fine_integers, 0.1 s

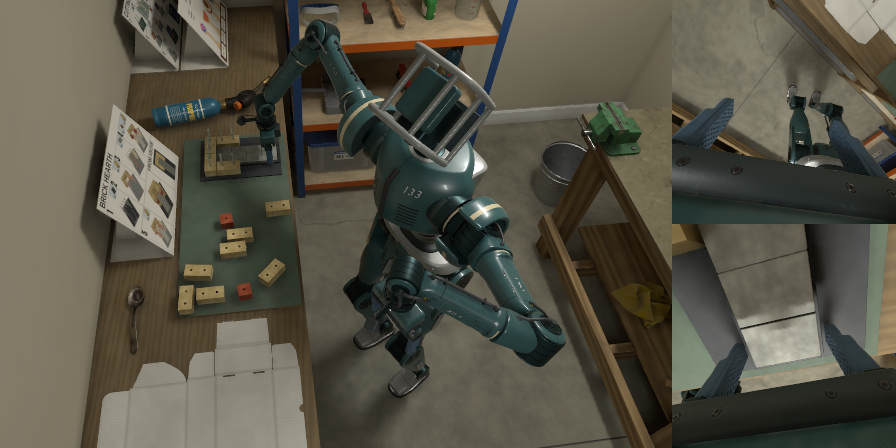R 175 -595 37, 0 0 -100, -45 -89 0, 89. L 353 297 377, 0 0 -100, 0 -100 0, 110. Base. Camera 777 664 1478, -35 -48 -80, -83 56 2
17472,-59543,3713,-30547,7249,70,8926,35332,29725,37663,31410,-2,-8,11000,0,0,0

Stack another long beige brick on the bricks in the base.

17550,-59414,5631,-30546,7238,74,8926,35346,29696,37652,31410,-7,-14,11000,1,-12,-1
